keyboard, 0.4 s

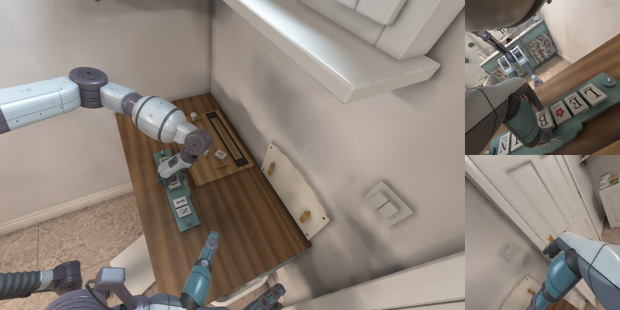R 56 432 92, 53 40 75, 78 10 -61, 119, tips 21 -14 152, 30 130 154, 6 130 155. L -178 815 495, 1 100 0, 89 -1 45, 27, tips 21 -26 153, 22 -90 155, 9 -56 79. Base. Camera 855, 7 78 62, 100 -9 0

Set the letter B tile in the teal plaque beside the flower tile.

L> f5 x15
